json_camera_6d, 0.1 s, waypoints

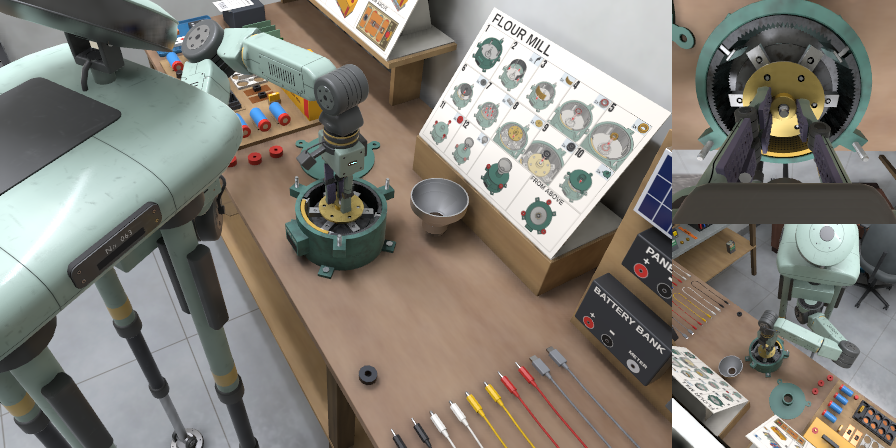R 10 -50 1085, 1 70 71, 47 63 -62, 26. Base. Camera 1651, 0 -70 -71
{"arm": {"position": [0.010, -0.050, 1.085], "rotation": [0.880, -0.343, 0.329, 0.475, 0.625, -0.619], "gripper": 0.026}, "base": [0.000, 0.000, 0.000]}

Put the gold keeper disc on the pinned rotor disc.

{"arm": {"position": [0.010, -0.047, 1.087], "rotation": [0.880, -0.343, 0.328, 0.474, 0.623, -0.622], "gripper": 0.000}, "base": [0.000, 0.000, 0.000]}
